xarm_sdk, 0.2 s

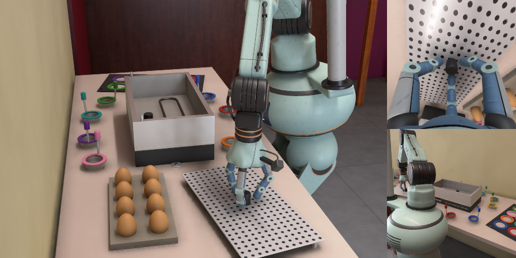R 279 529 46, 1 -1 -100, 100 -2 1, 39, tips 0 -27 147, 24 14 146, -23 14 146. Base. Camera 584 1468 655, -17 -90 -41, -98 19 -1
arm.set_servo_cartesian([278.9, 528.6, 46.0, 179.6, 0.5, 88.7])
arm.set_gripper_position(230)
arm.move_thumb(0.0, -27.2, 146.5)
arm.move_index(23.8, 13.7, 146.3)
arm.move_middle(-23.4, 13.6, 146.2)
base.move(0.0, 0.0, 0.0)

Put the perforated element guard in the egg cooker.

arm.set_servo_cartesian([279.0, 528.7, 42.0, 179.6, 0.4, 88.8])
arm.set_gripper_position(229)
arm.move_index(24.0, 13.6, 146.3)
arm.move_middle(-22.8, 13.1, 146.3)
base.move(-0.2, -0.1, 0.0)
